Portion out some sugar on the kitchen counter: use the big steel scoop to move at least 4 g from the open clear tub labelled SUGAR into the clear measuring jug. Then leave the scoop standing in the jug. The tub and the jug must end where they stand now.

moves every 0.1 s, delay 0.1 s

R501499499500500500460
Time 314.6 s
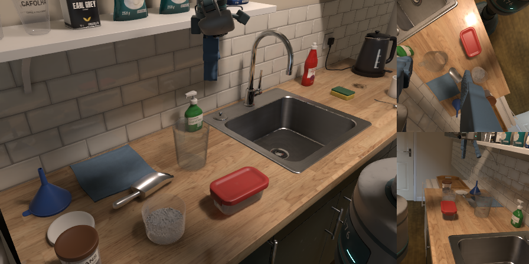C531 R510572428500600500487500401090e592482387

R495506497500502499460
R486518494501505498460
R481525493502510499460
R482523494503515500476
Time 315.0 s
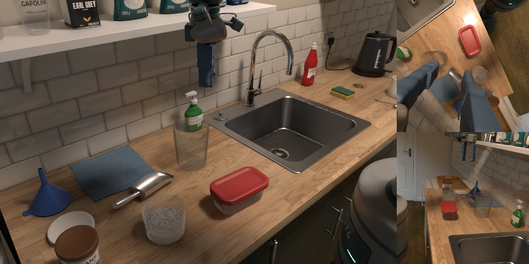C531 R506577427502600500482501402049e588484388

R486517495503517501500
R488514495504517503500
R488513495504518503500
R488513495503518503500
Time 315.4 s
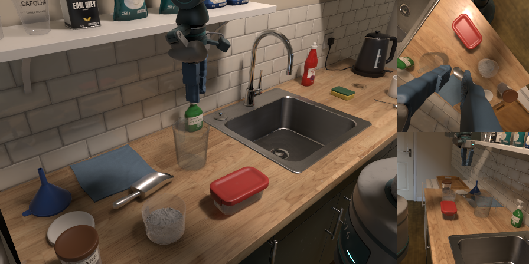C531 R499585425502600505457506410026e581487388

R487513495503517504500
R488513495503517504500
R488513495503518504500
R488513495503518504500
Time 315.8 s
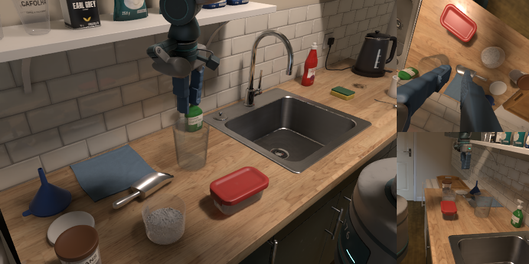C531 R494591424500600509437507422026e577490387

R488513495503517505500
R487513495502517505500
R487513495502517505500
R487514495502517506500
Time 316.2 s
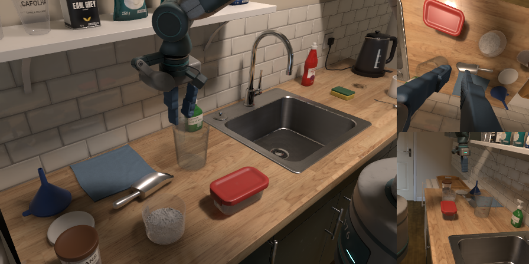C531 R487598422496599514417505445026e572492387

R488513495501517506500
R489513495501517506500
R488513495501517506500
R488514495500517506500
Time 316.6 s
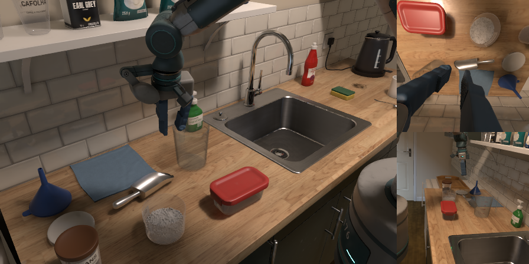C531 R481604420493598518405499469026e567495386

R487514495500517507500
R488513495500517507500
R489513495500516507500
R489513496499516507500
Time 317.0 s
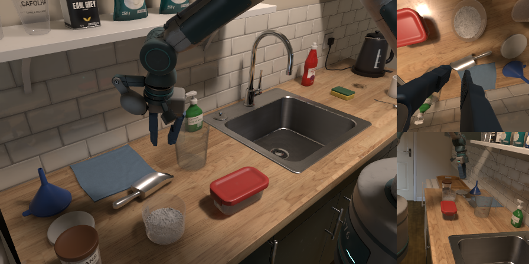C531 R475611419488597521401489494026e563499385

R489514497499517507500
R489513497499517507500
R489513496498516508500
R490513497498516508500
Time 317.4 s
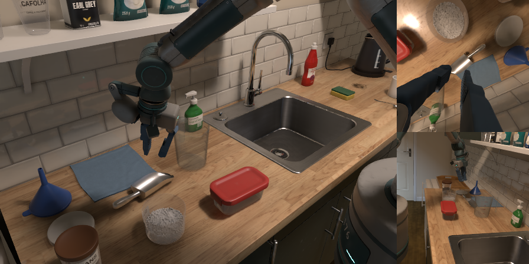C531 R470618418484596523404480520026e558502385

R491513497497516507500
R491513497497516507500
R490513498497516508500
R491514498497516508500
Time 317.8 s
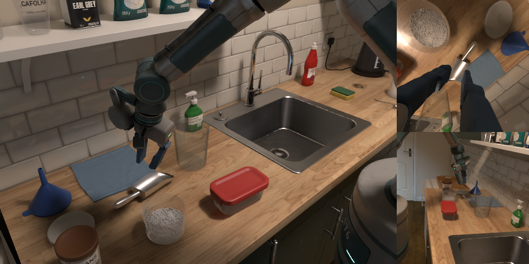C531 R465624417480595524415471544026e554506385

R490518499496516507500
R488523500496516506500
R487528502497512504500
R488529503499507502500
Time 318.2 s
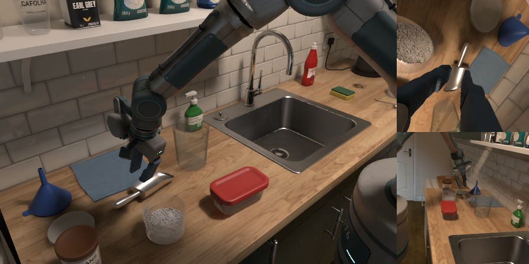C531 R460634417476594524431466564026e549512385

R493522503499503501500
R498509501
hold
hold
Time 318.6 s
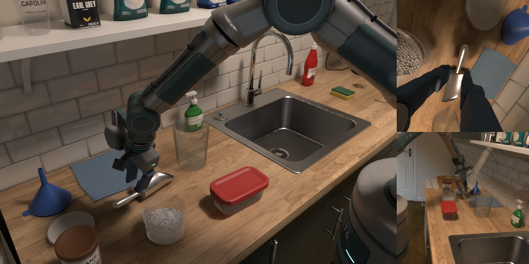C531 R456642418477594524434467567026e544519387

hold
R501499500
hold
R502498500
R502497499
hold
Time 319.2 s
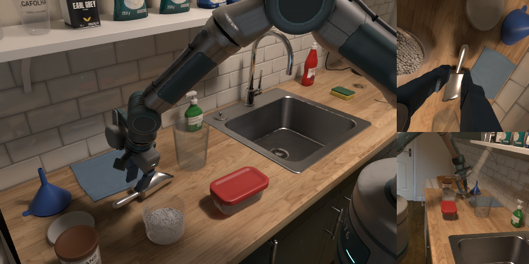C531 R457641418476594524434466567026e544519387

hold
R501499500
R501501501
R498510502
R495519504
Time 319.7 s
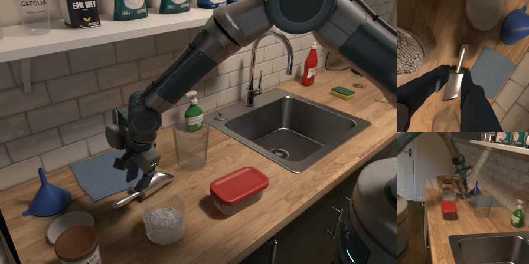C531 R457641418476594524434466567026e544519387

R493524505
R493524505
R495521504
R497518504
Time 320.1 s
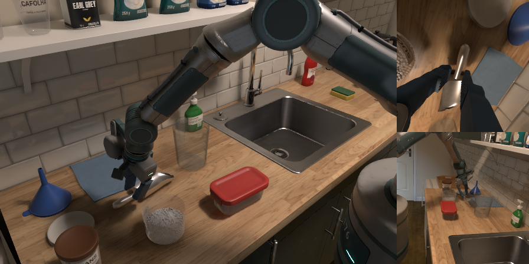C531 R454651420477594524434467567026e539527389

R499514502
R500510500
R501505499
hold
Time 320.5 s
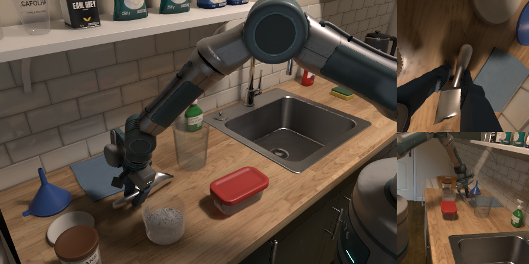C531 R452658422476594524434466567026e537533390

hold
hold
hold
hold
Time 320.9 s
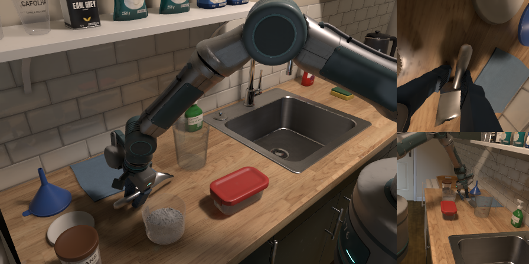C531 R453659421476594524434466567026e536533390

R501498499
hold
R501498499
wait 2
R501498500501500500474
hold
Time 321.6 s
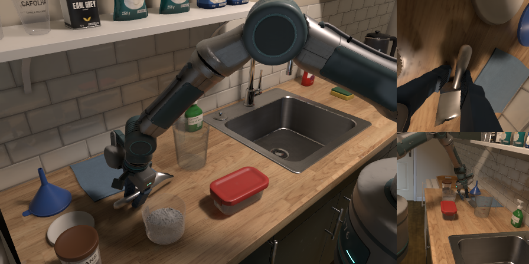C531 R452659421476594524434466567026e536533390

hold
hold
hold
hold
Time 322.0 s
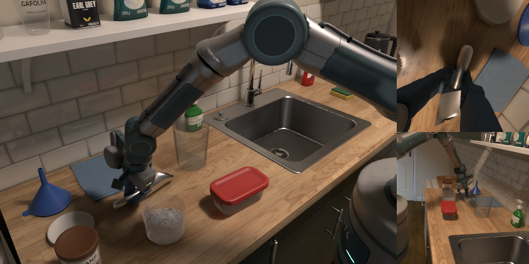C531 R452659421476594525434466567017e536533389

hold
hold
R502488498500500501500
R502476497500500502500
R504466493
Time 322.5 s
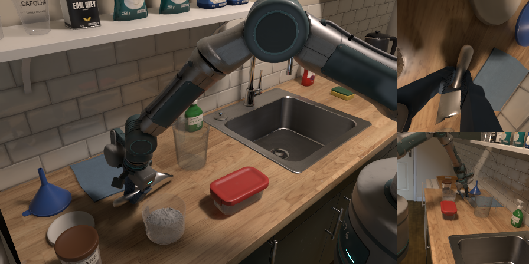C531 R452656421475594525434465567017e537532389

R506463489499498500500
R508460482497495497500
R512460478495492493500
R514465476492491491500
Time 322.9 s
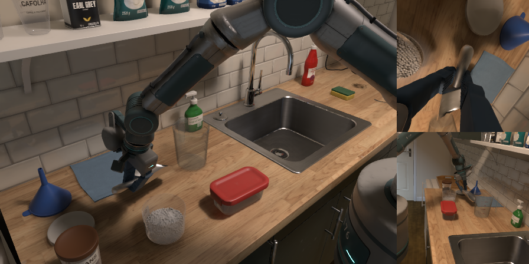C531 R455640415476595521430468564016e543520387

R514472476488490490500
R512476477486489492500
R512477478486488494500
R514478479486489495500
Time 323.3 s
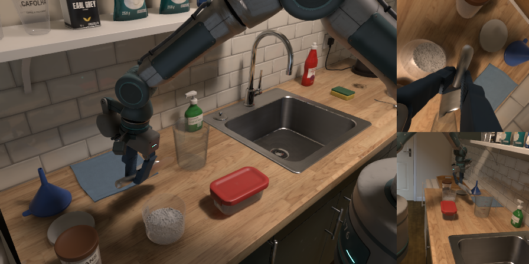C531 R459629406484599504420485558016e548514386

R513478479485489496500
R512479480484489498500
R513480481484489499500
R513481482484490500500
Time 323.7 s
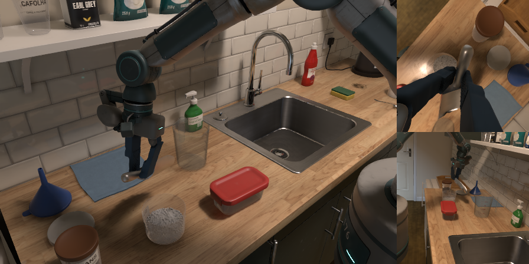C531 R464620397490598481411500545016e551510388

R513482483484490501500
R513483484484491502500
R512483484484491503500
R512483486483492504500
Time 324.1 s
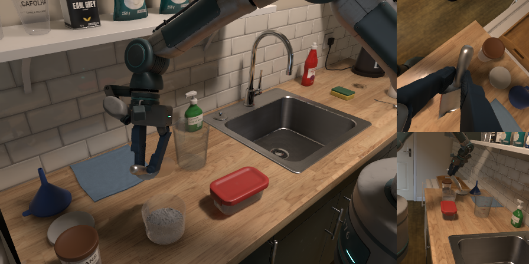C531 R470612388492589455405507529016e554508392

R512484487483493505500
R512485488483493505500
R512486489484493506500
R512487490484495506500
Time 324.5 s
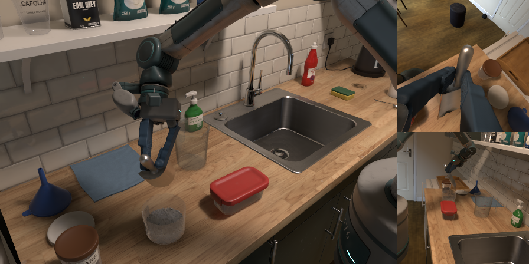C531 R474606383491574434402504517016e556508396

R512487492483496507500
R511488492483497507500
R511489493484497507500
R511491492484498508500
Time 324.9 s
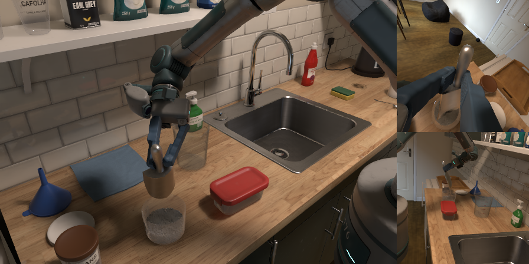C531 R479601379488555417401496512016e557509400

R511493491485499507500
R511497489487499505500
R510500488489499503500
R507501491
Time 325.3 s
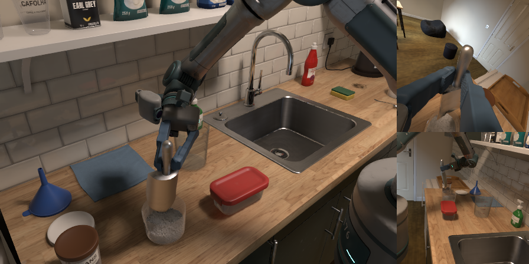C531 R483599375485536408401488512016e556511404

R503500496498500501500
hold
hold
R501511502501501499500
